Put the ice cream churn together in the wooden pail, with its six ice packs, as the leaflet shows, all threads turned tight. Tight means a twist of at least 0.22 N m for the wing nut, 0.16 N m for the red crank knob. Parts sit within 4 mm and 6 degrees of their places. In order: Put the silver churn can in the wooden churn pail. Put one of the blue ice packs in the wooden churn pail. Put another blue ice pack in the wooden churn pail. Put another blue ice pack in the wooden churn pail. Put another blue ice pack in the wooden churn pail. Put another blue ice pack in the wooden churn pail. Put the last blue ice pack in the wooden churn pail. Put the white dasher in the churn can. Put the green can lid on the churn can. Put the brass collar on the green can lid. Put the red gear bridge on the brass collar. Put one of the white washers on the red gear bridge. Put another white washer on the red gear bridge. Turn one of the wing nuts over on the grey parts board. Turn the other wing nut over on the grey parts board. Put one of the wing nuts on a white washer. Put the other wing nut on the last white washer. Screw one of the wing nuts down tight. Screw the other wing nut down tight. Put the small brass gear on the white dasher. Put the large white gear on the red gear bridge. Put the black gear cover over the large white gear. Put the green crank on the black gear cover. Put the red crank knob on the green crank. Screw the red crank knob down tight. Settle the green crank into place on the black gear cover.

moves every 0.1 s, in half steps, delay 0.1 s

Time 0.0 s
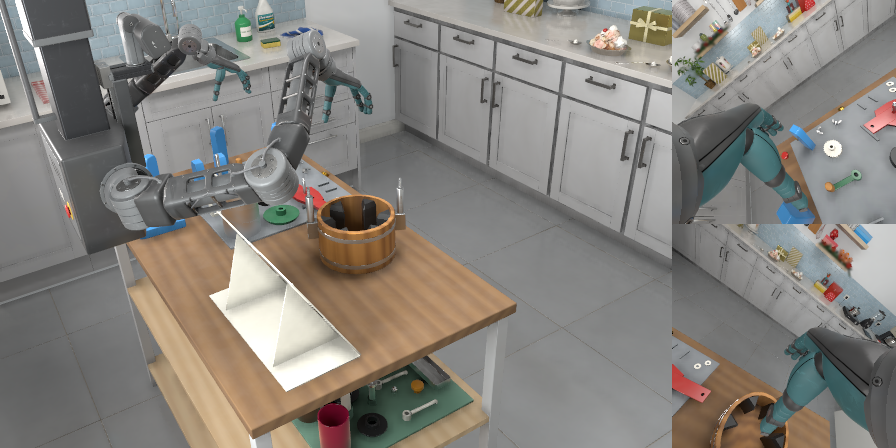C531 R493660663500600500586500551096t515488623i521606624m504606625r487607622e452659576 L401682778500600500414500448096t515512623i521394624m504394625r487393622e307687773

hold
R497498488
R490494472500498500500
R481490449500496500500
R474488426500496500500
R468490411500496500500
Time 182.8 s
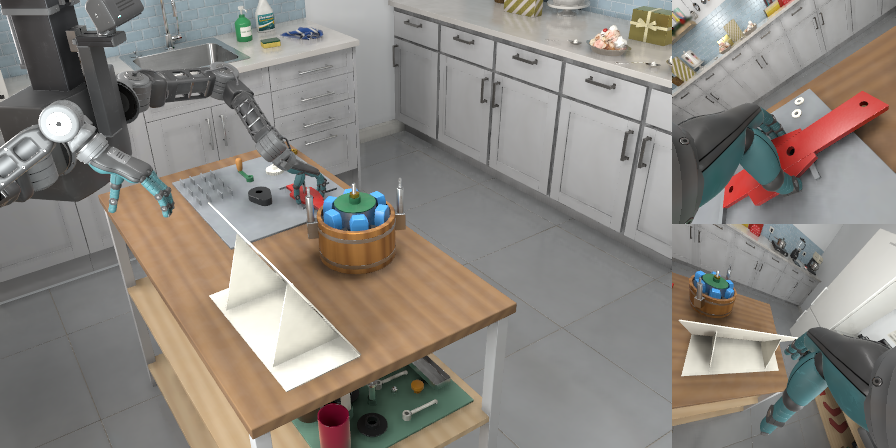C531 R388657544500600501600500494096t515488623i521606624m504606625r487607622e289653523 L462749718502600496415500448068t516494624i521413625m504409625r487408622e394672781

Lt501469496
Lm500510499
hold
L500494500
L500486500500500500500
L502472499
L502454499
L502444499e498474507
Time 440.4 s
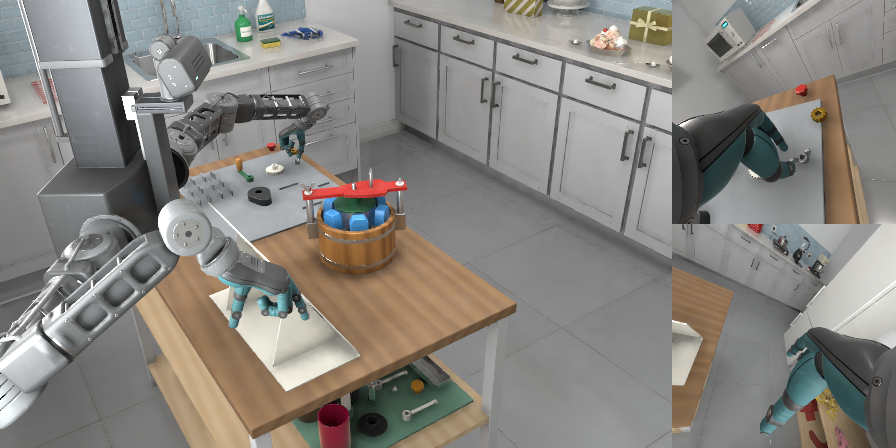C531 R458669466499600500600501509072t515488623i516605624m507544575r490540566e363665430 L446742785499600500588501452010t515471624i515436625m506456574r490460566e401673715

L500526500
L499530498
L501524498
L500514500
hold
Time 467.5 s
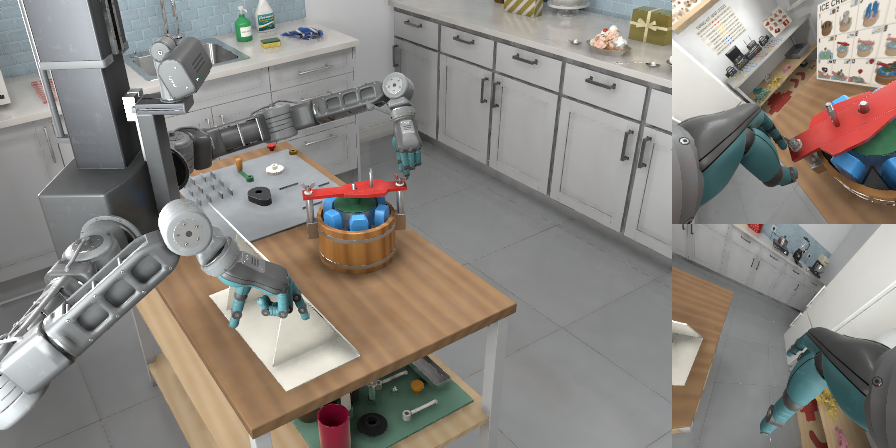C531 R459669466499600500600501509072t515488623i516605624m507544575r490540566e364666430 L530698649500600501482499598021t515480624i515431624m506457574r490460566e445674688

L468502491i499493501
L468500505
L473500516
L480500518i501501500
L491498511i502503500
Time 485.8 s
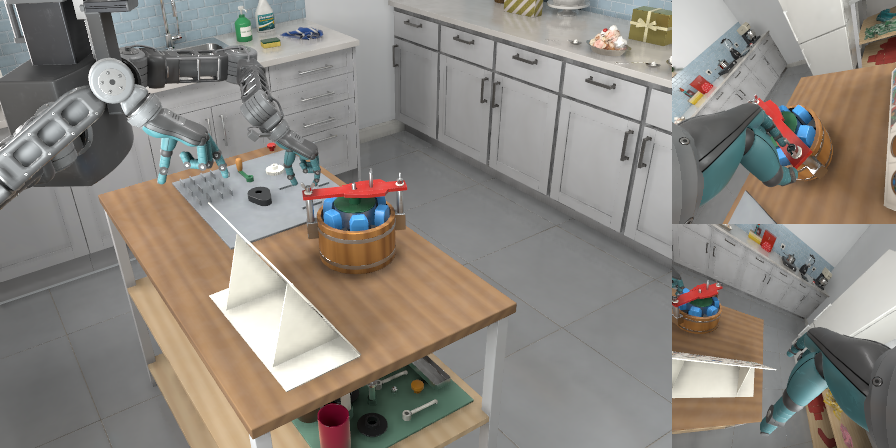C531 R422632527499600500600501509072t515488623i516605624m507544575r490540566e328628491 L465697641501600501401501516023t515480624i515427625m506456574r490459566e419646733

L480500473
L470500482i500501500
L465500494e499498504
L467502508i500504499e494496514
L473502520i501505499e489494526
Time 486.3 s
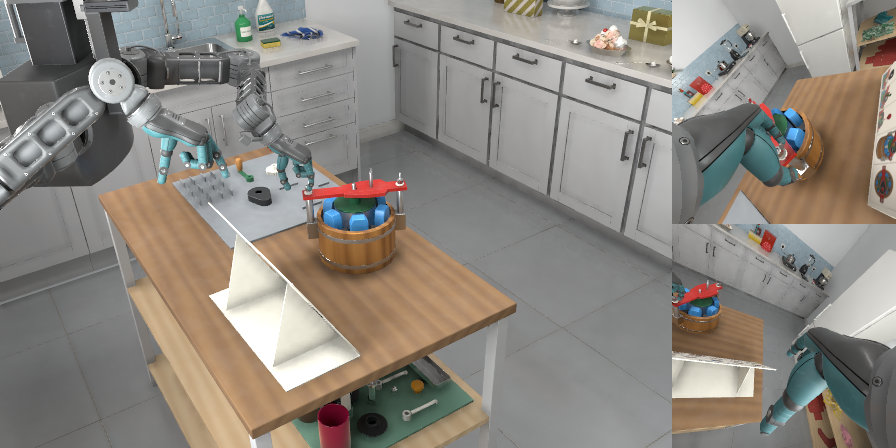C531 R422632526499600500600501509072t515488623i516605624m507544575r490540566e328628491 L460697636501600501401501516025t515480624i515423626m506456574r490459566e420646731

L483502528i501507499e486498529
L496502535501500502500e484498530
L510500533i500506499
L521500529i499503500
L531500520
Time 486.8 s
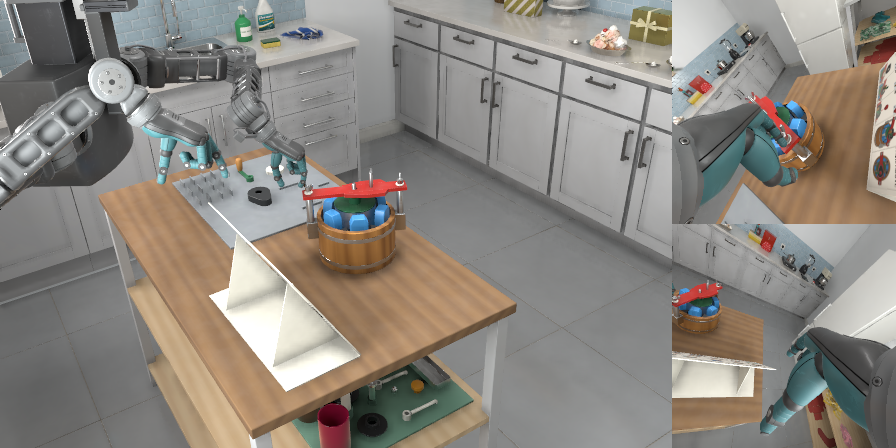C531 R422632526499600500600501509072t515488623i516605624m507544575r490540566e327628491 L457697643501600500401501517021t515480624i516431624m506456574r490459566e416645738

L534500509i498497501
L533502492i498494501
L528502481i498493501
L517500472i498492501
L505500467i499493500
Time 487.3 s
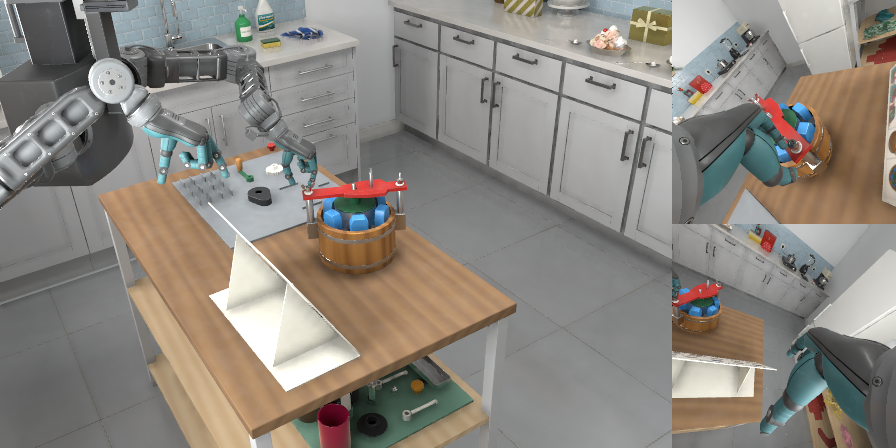C531 R422632526499600500600501509072t515488623i516605624m507544575r490540566e328628491 L465697643500600501401500516021t515480624i514430625m506456574r490459566e418645734

L493500469i500494500
L480500473
L470500484
L465502496i501502500e499496504
L469502509i501504500
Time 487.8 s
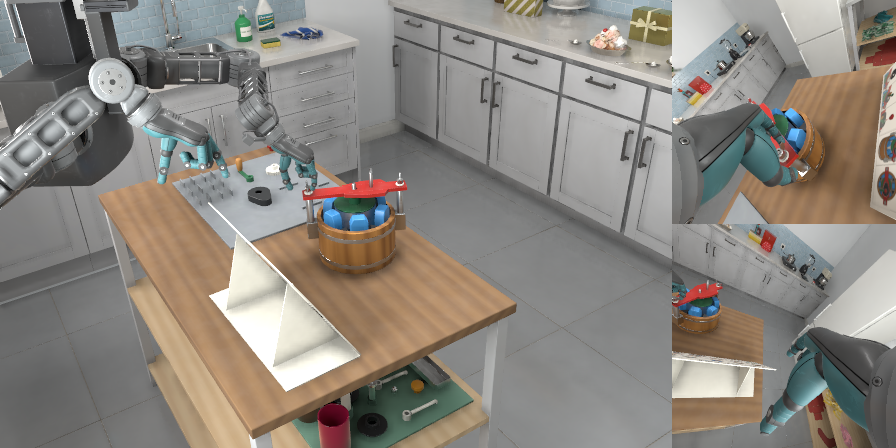C531 R422632526499600500600501509072t515488623i516605624m507544575r490540566e328628491 L461697636501600501401501516026t515480624i514420625m506456574r490459566e419646731

L475502520i501506500
L484502530i501508500
L496502537i501509500
L510500535i500508499
L523500529i499505499
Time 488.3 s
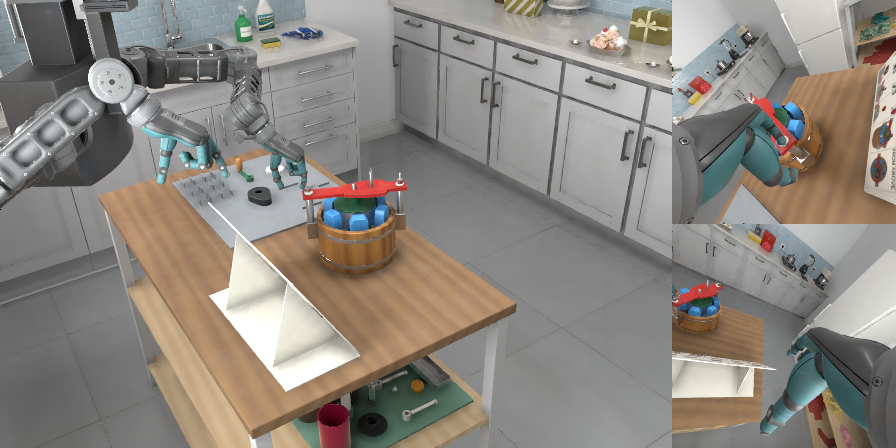C531 R422632526499600500600501509072t515488623i516605624m507544575r490540566e328628491 L456697642501600500401501517023t515480624i516427626m506456574r490459566e416645737

L532500518
L535502506i498498500
L533502492i498495501
L528502483i498493501
L519500486i499492501
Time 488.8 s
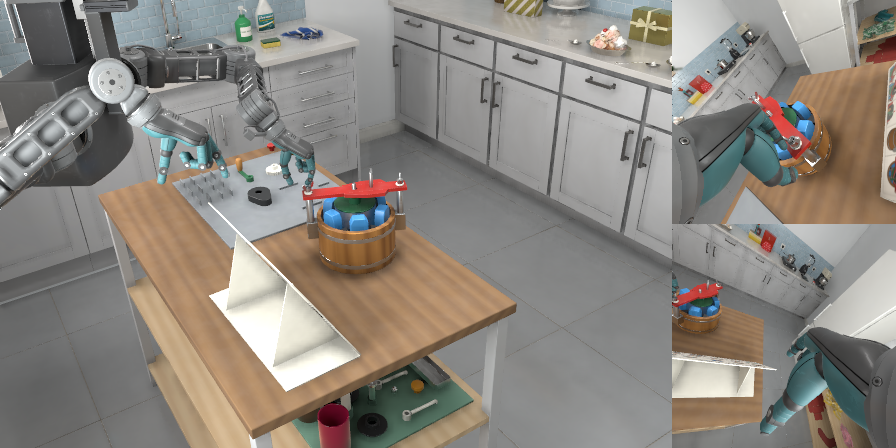C531 R422632527499600500600501509072t515488623i516605624m507544575r490540566e328628491 L464697644501600501401500517020t515480624i515433625m506456574r490459566e417646736

Li500493501
Li500494501
hold
Li500497500
L500500494
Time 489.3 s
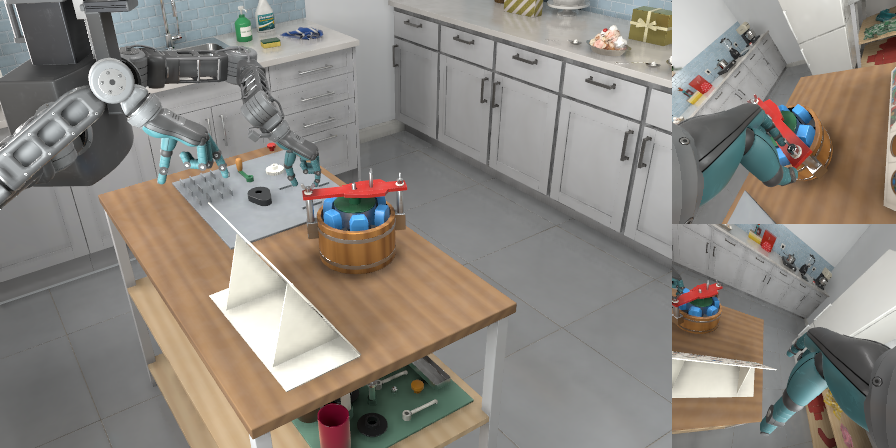C531 R422632526499600500600501509072t515488623i516605624m507544575r490540566e328628491 L465697643501600501401500516024t515480624i514425626m506456574r490459566e417646735

L499500482i501499500
L495500470i501501500e513494480
L485500469e512496478
L475500478i501503500
L468502489
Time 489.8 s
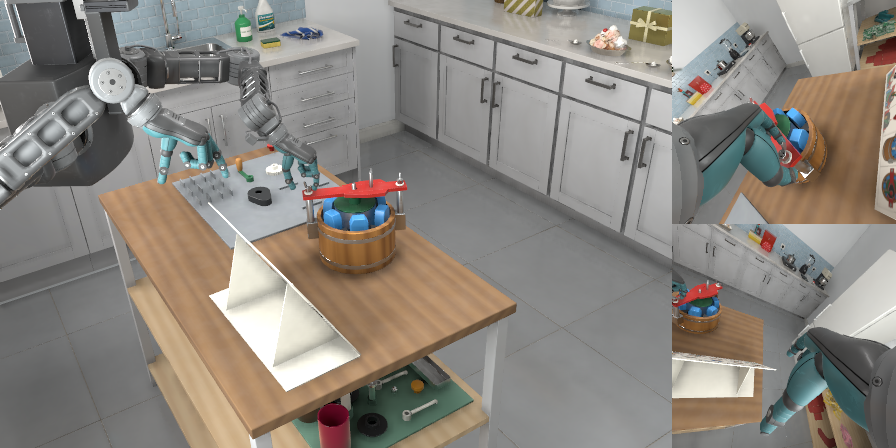C531 R423632526499600500600501509072t515488623i516605624m507544575r490540566e328628491 L463697637501600501401501516025t515480624i515423626m506456574r490459566e420646731

L467502501i501504499
L471502515i501506499
L478502523
L488502531i500508499
L502500535
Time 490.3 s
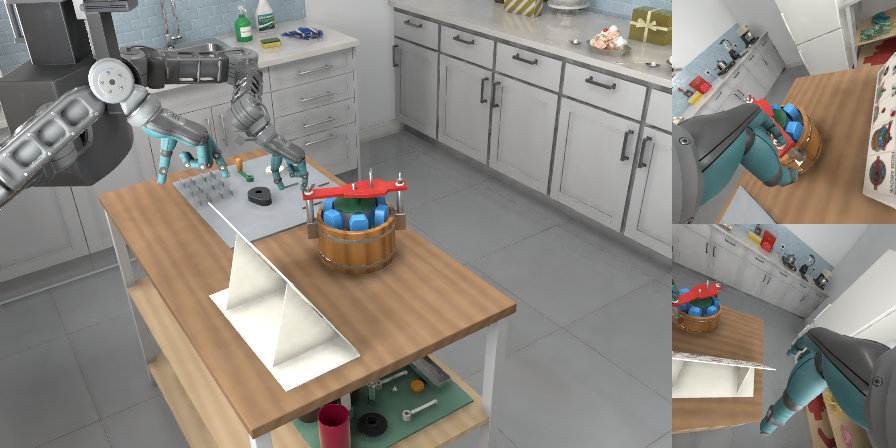C531 R422632526499600500600501509072t515488623i516605624m507544575r490540566e327628491 L456697640501600500401501517024t515480624i516426625m506456574r490459566e417646735

L516500533i499505499
L526500524i499502500
L533502513i499499501
L535502500i499496501e506496492
L532502489i498493501e512492484
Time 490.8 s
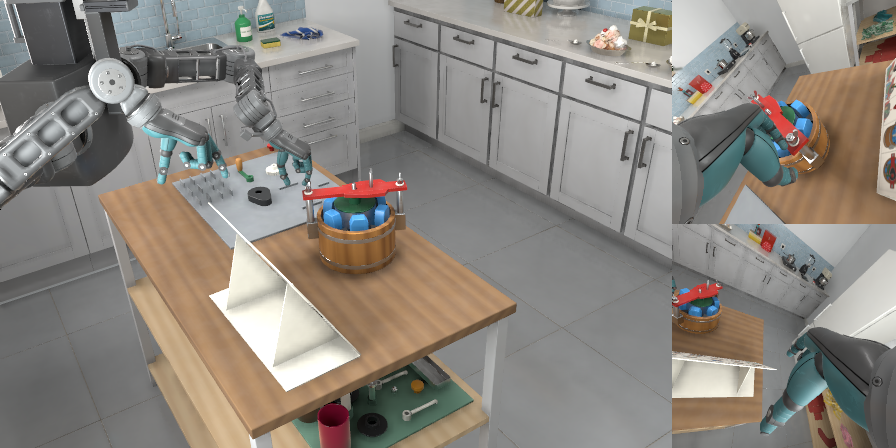C531 R422632526499600500600501509072t515488623i516605624m507544575r490540566e328628491 L462697644501600501401500517019t515480624i516435624m506456574r490459566e416645738

L525502478i498491501
L514500469i499491501
L500498465i499493501
L487498470
L477500478i500498500
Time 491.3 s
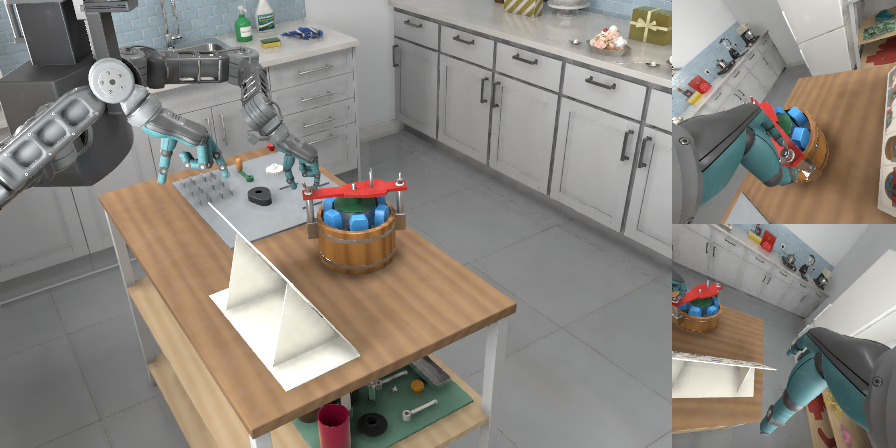C531 R423632526499600500600501509072t515488623i516605624m507544575r490540566e328628491 L464697638501600501401500516025t515480624i513423626m506456574r490459566e419646731

L469502488i501501500
L467502501i502503500
L471500515i502506500
L478502525i501507499
L489502532i501509499
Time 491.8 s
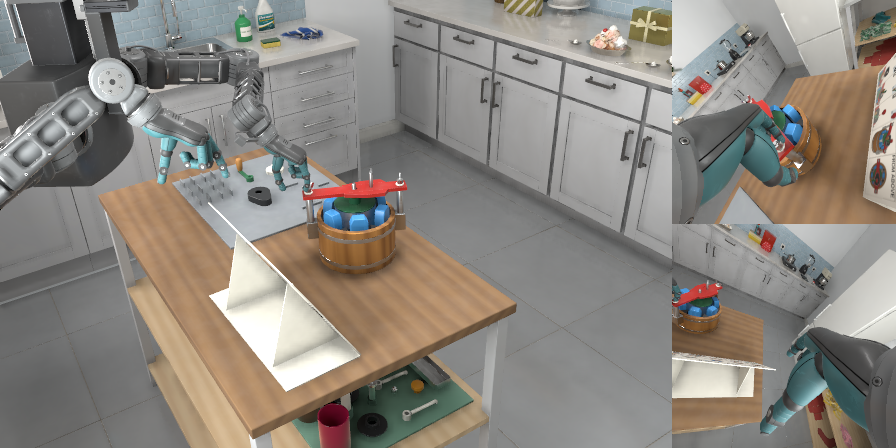C531 R422632526499600500600501509072t515488623i516605624m507544575r490540566e328628491 L457697639501600500401501517026t515480624i516421626m506456574r490459566e418646734

L502502535i500509499
L518500532i500507499
L528500523i499503499
L532502511e501492502
L535502498i498496501
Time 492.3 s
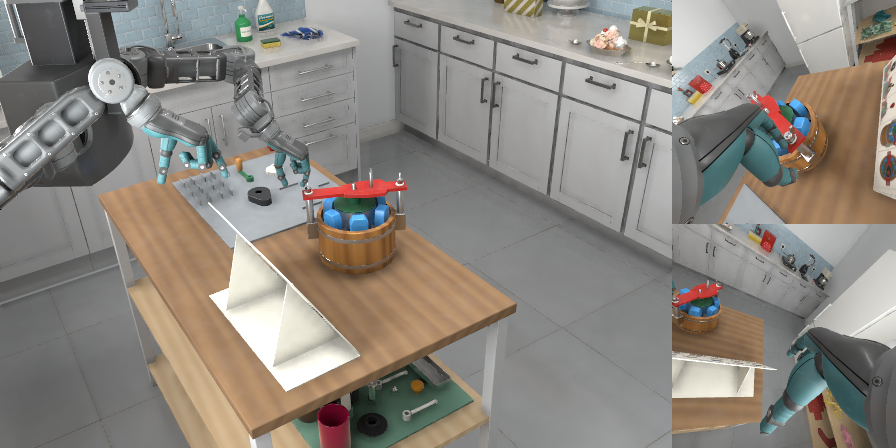C531 R422632526499600500600501509072t515488623i516605624m507544575r490540566e328628491 L460698644501600500401501517019t515480624i516434624m506456574r490459566e415645738

L532502489i498494501
L525500484i498491502
L516498489i498489502
L504492493i499490501
L501484498i499493501
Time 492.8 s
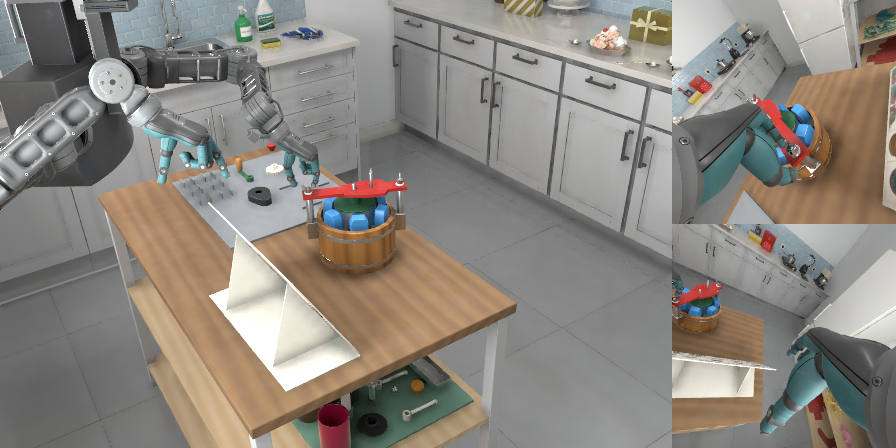C531 R422632526499600500600501509072t515488623i516605624m507544575r490540566e328628491 L465697642500600501401500516023t515480624i514426625m506456574r490459566e417645735

L502478499
L502476499
L500480500i501502500
Li501504499
Li501504499
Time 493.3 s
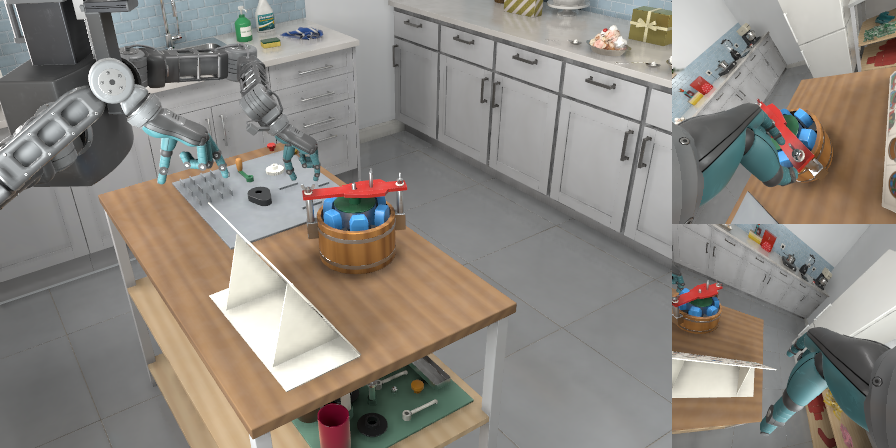C531 R422632526499600500600501509072t515488623i516605624m507544575r490540566e328628491 L465692642501600501401500516025t515480624i514423626m506456574r490459566e418643735

L500500500
hold
Li500501500
hold
hold
L501500498
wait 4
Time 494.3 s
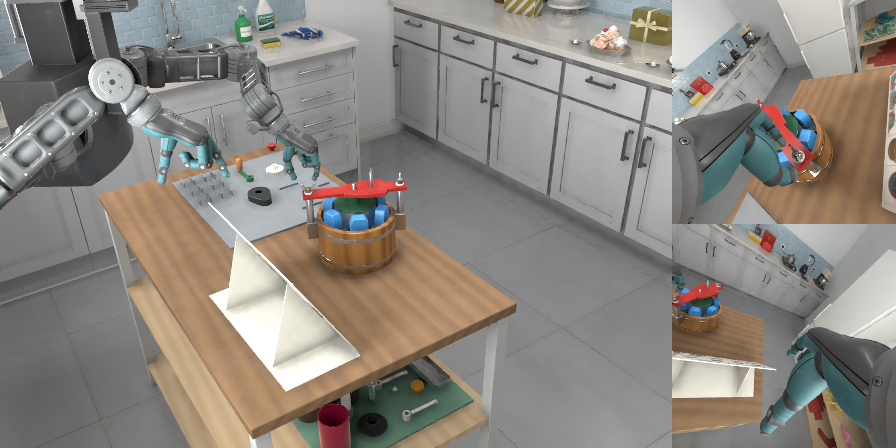C531 R422632526499600500600501509072t515488623i516605624m507544575r490540566e328628491 L465692642501600501401500516024t515480624i515426625m506456574r490459566e418643735

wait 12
L502500499500490500500t500493500i500507500
L503500497500478500500t500496500i500504500
L505500494500470500500t501485497i502514497m500500498r500500498
L504500493500468500500t500496500i500505500m500500501r500501500e516498468
L504500493500468500500m500500501
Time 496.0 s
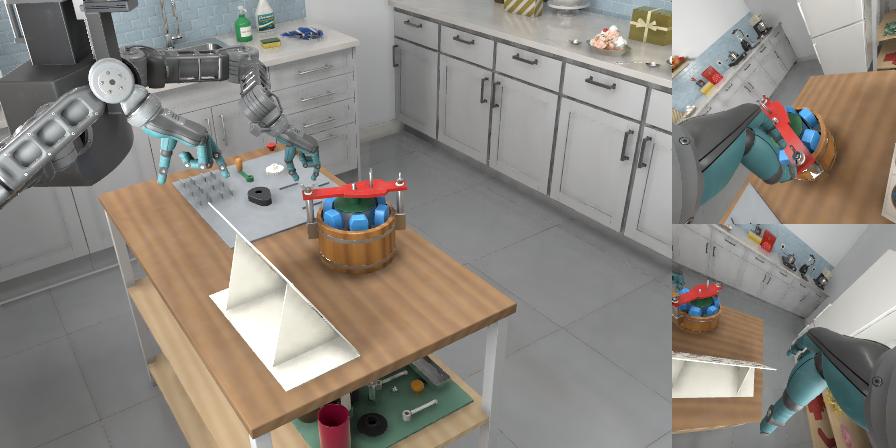C531 R422632526499600500600501509072t515488623i516605624m507544575r490540566e328628491 L466692641500600500400500499009t516471623i516436624m506457573r490459565e421644729

L507500496500468500500i499497501m500500501r500500501
L507500494500472500500t501487496i502513496m500500498r500499499
L505500494500474500500t500499500i500501500m500499500r500499500
L501500498500466500500t501491498i501509498m500500499r500500499
L500500500502454499500t500505502i499494502m500500501r500501501
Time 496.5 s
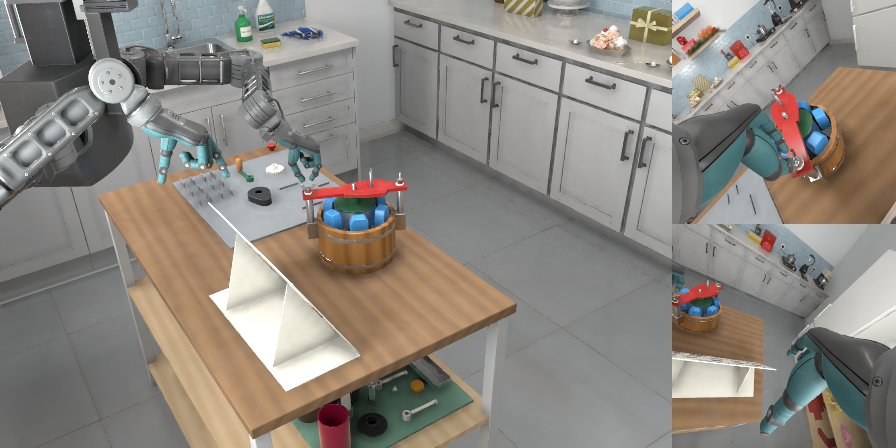C531 R422632526499600500600501509072t515488623i516605624m507544575r490540566e328629491 L467692640500600500404500471002t516465623i516441624m506456573r490459565e424645721

L499500498502444499500t500504501i499496501e516492447
L499500498500438500500r500500501e518466447
L502500499500442500500t499503501e515460452
L501502502500452500500e511464459
L500512500500470500500e507472473
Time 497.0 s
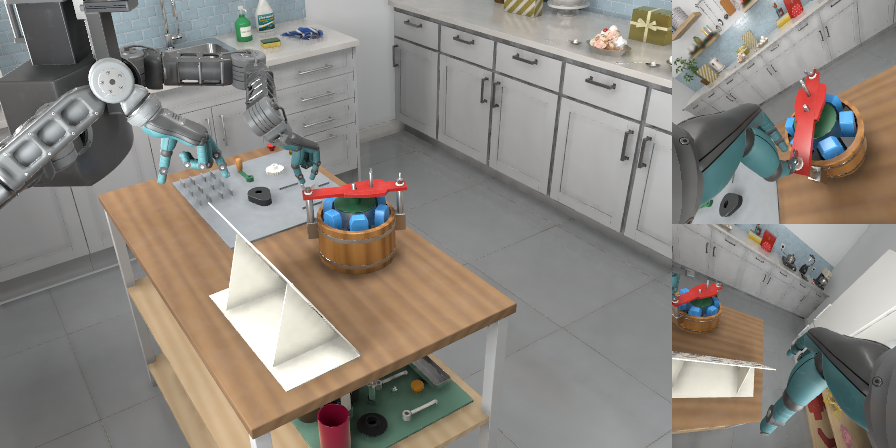C531 R422632526499600500600501509072t515488623i516605624m507544575r490540566e328628491 L467692639501600500432500427008t515470624i515437625m506456574r490460566e428639708

L500522500
L500524500
L500522500500506500500
L500512500500524500500
L498504501500546500500
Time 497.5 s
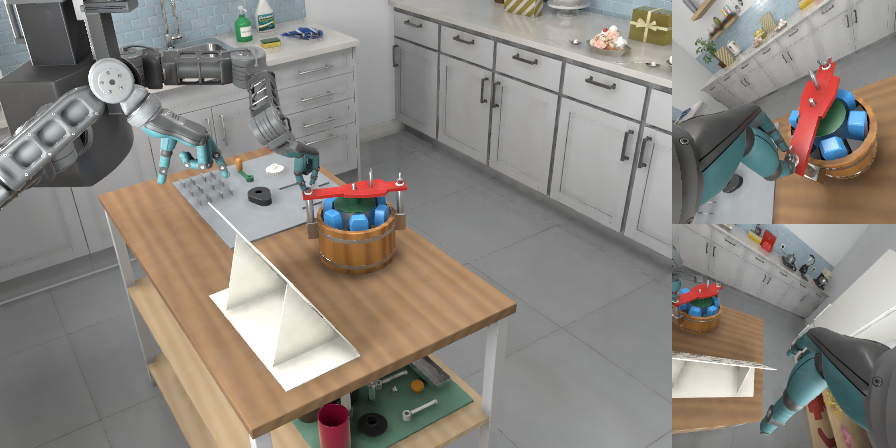C531 R422632526499600500600501509072t515488623i516605624m507544575r490540566e328629491 L467698639501600500435501424008t515470625i515437625m506456574r490460566e428639708

L500500500500562500500e492478550
L500500500500570500500
L500498500500574500500
L498498501500574500500
L500500500500574500500e477484565
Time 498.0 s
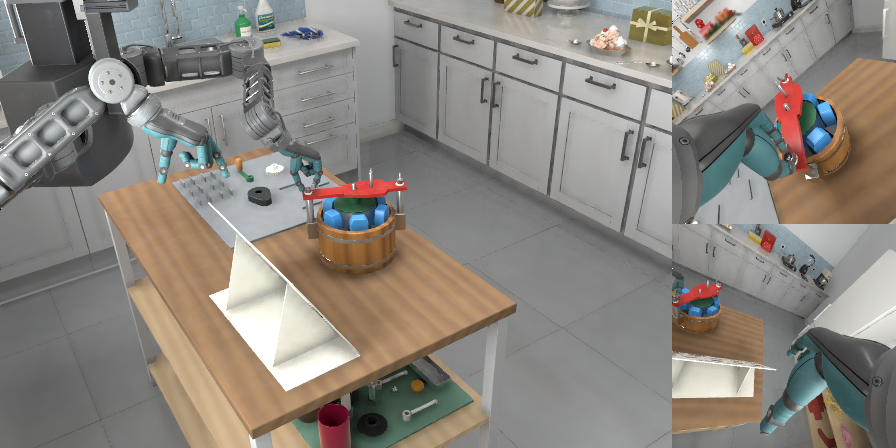C531 R422632526499600501600501509072t515488623i516605624m507544575r490540566e328629491 L467698639501600501403501476009t516470625i515436625m506456574r490460566e424635723

L500500500498574501500
L500498500498574501500t499500499
L499500498498574501500
L499498498500574500500t497500499e480492539
L499498498500574500500i500501500
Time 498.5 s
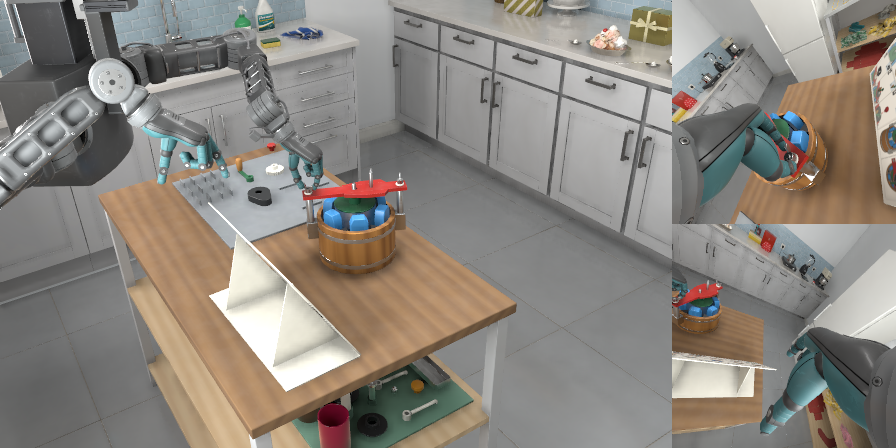C531 R422632526499600501600501509072t515488623i516605624m507544575r490540566e328628491 L467698640501600501410500544010t517471624i515435625m506456574r490460566e418632737

L499498498498572501500i500502500
L499498498498570501500t498495499i501507498m500500499r500500499
L499498498500568500500t499490498i502512497m500500497r500500497
L499498498500568500500t498489497i502513496
L497498497498566501500i502511497m500500497r500500497
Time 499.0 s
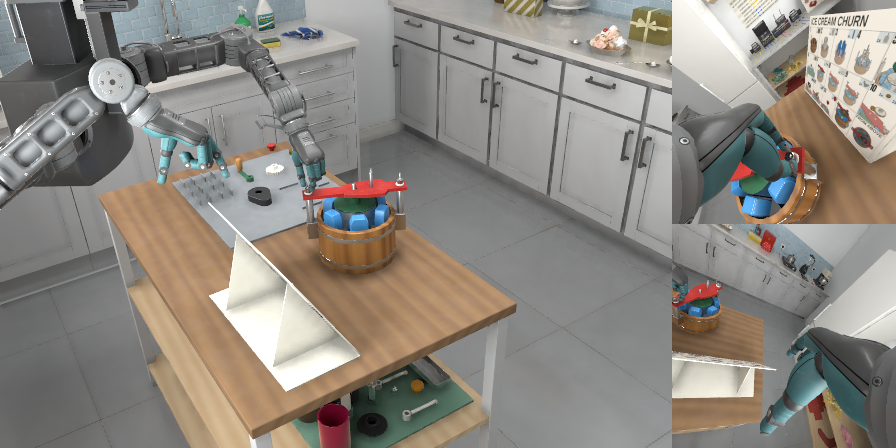C531 R423632526499600501600501509072t515488623i516605624m507544575r490540566e328628491 L468698640501600501455499589009t520470624i515436625m506456572r490460564e416633739

L497498497498562501500t495492498i502510497m500500497r500500497e508520485
L495498497500546500500t494493499i501508498m500500497
Lt493494499m500500497r500500497
L493498498501508502500i501507498m500500497r500499497
Lt492495499i501506499m500500497
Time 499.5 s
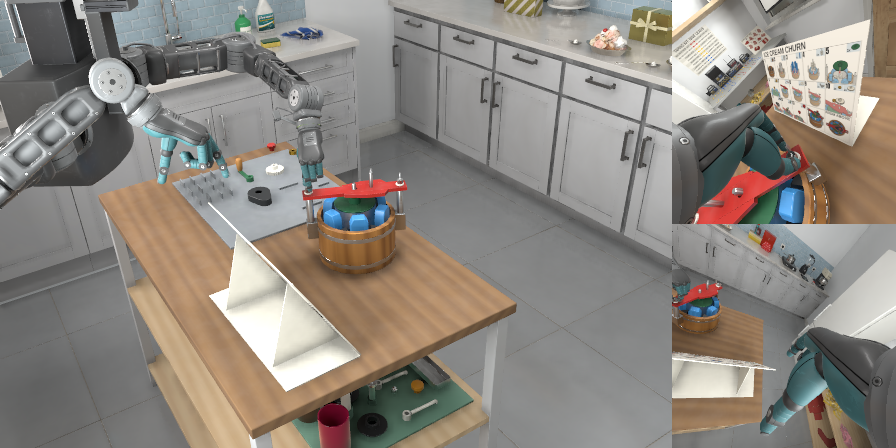C531 R423632526499600500600501509072t515488623i516605624m507544575r490540566e328628491 L468698640501600500490500600009t524469624i515436626m507456568r490460560e418636737

Lt492497499i501505499m500500499r500499500
Lt491498499i500504499m500500501r500500502
L493500498500500500500t491499500i500503499m500500503r500500503
L493500498501484502500m500500504r500501503
L493500498501466502500
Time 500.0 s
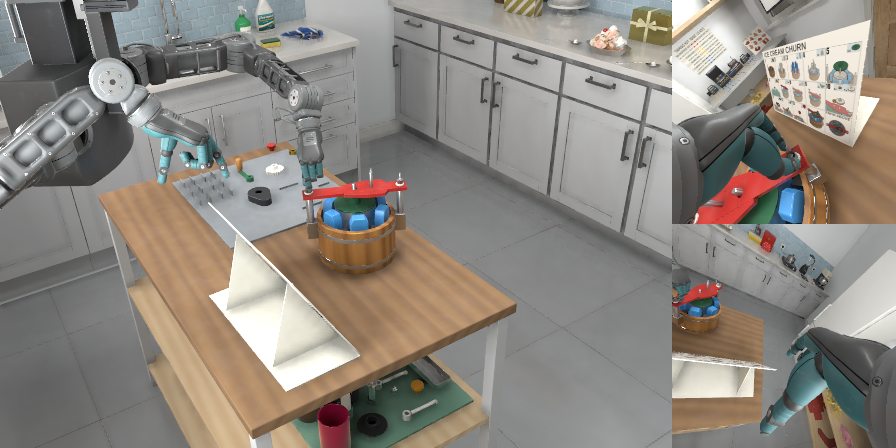C531 R423632526499600500600501509072t515488623i516605624m507544575r490540566e328628491 L468698640501600500485500599009t523470625i515435626m507456569r490459561e417636737

L495500497502454501500t493499499m499500503r500500502
L496500499502448499500i500502499r500500502
L498500499500448500500
L498498501500456500500t498499500i500501500m500500501e497480505
L500492500500474500500t499495499i501506499
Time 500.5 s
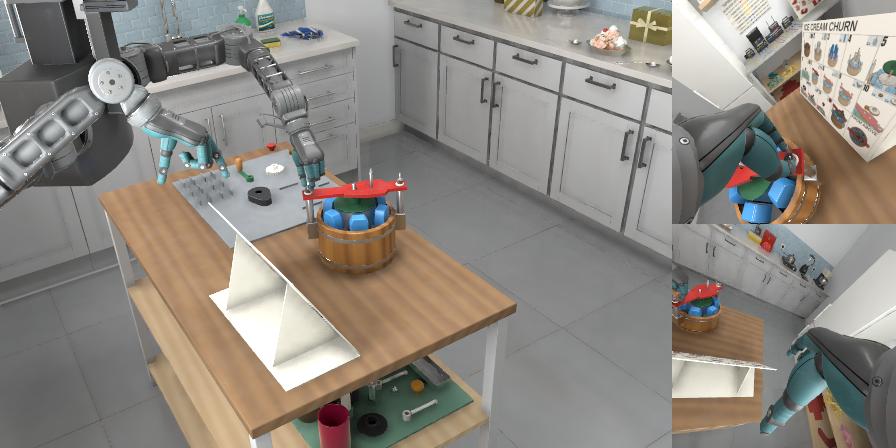C531 R422632526499600501600501509072t515488623i516605624m507544575r490540566e327628491 L467697639500600500443500582008t516469624i515437625m506456571r490459564e416630739

L500484500t500492498i501509498m500500498r500500498
L501478502t500502500i500498500m500500502r500500502
L501474502
L500484500t499506502m500500502
Lm500500501
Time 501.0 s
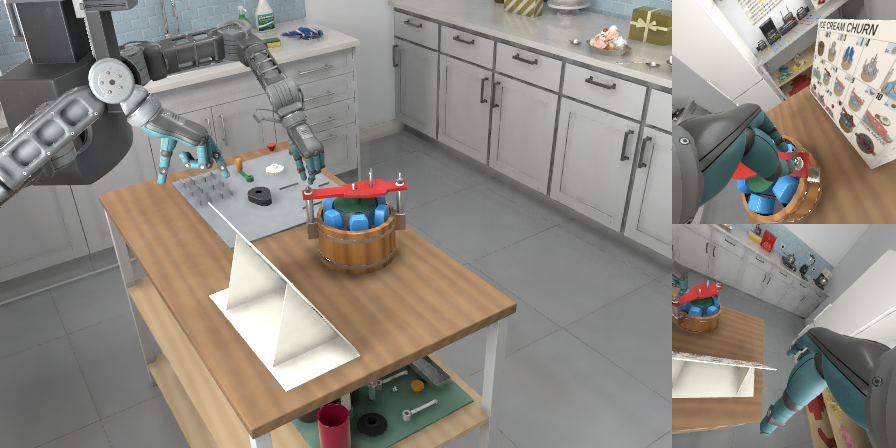C531 R422632526499600500600501509072t515488623i516605624m507544575r490540566e327628491 L467692639500600500440500580008t515470624i516437625m506456573r490459566e416628740

Lm500500501
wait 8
Lt500506501i499492502
Lt500520502i499478503
Lt500533500i499467500
Lt501533498i501468497
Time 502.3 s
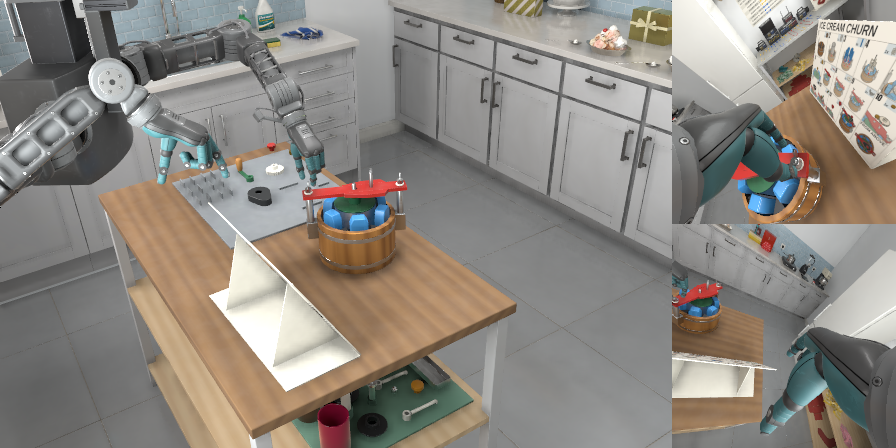C531 R422632526499600500600501509072t515488623i516605624m507544575r490540566e327628491 L467692639500600500440500580037t515488627i514415628m506456574r490459566e416628740

Lt501524496i501479496
hold
hold
hold
hold
